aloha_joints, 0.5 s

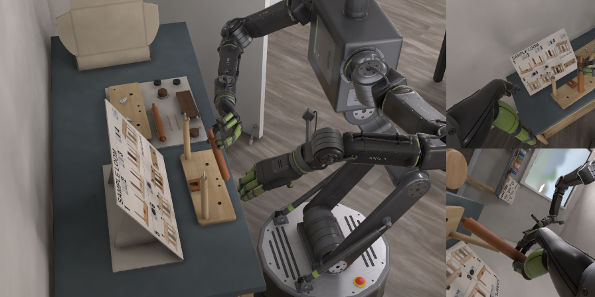R joints 53 27 -79 104 -35 5 14, 447 144 206, 73 67 -13, -65 74 19, 18, tips 15 31 124, 24 64 125, 6 64 125, -10 42 56, -22 42 51. L joints 70 107 -61 114 110 -55 7, 376 424 299, 4 -27 -96, -99 8 -6, 96, tips 15 12 123, 21 -106 124, 4 -106 125, -13 -107 122, -28 -104 102. Torso joints 448. Base. Camera 684 1453 1410, -14 -72 -68, -98 20 0
[1.220, 1.859, -1.060, 1.996, 1.926, -0.953, 0.117, 1.00, 0.015, 0.012, 0.123, 0.021, -0.106, 0.124, 0.004, -0.106, 0.125, -0.013, -0.107, 0.122, -0.028, -0.104, 0.102, 0.929, 0.463, -1.385, 1.809, -0.604, 0.087, 0.253, 0.19, 0.015, 0.031, 0.124, 0.024, 0.064, 0.125, 0.006, 0.064, 0.125, -0.010, 0.042, 0.056, -0.022, 0.042, 0.051, 0.448, 0.000, 0.000, 0.000]

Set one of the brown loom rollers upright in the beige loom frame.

[1.219, 1.859, -1.059, 1.999, 1.924, -0.954, 0.122, 1.00, 0.015, 0.012, 0.123, 0.021, -0.106, 0.124, 0.004, -0.106, 0.125, -0.013, -0.107, 0.122, -0.028, -0.104, 0.102, 0.842, 0.274, -1.370, 1.632, -0.749, 0.104, 0.068, 0.04, 0.017, 0.051, 0.117, 0.022, 0.053, 0.122, 0.005, 0.054, 0.121, -0.010, 0.042, 0.057, -0.021, 0.041, 0.051, 0.448, 0.000, 0.000, 0.000]
